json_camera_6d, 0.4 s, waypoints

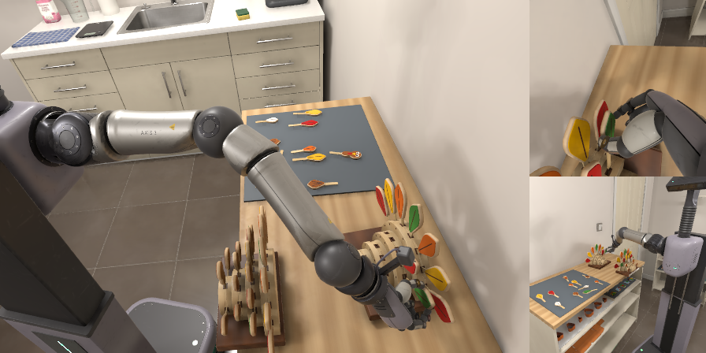R 276 215 617, 80 -5 59, 17 97 -16, 20, tips 12 16 104, 13 61 105, 6 37 56, -9 35 49. Base. Camera 712, -11 -74 -67
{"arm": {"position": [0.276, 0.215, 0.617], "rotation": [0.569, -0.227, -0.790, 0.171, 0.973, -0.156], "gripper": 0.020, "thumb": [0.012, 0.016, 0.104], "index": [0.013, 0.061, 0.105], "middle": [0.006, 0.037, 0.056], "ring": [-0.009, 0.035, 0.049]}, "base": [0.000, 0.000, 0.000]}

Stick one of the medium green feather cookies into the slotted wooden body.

{"arm": {"position": [0.276, 0.214, 0.622], "rotation": [0.569, -0.226, -0.790, 0.171, 0.973, -0.156], "gripper": 0.005, "thumb": [0.012, 0.021, 0.103], "index": [0.014, 0.056, 0.104], "middle": [0.006, 0.038, 0.055], "ring": [-0.009, 0.035, 0.049]}, "base": [0.000, 0.000, 0.000]}
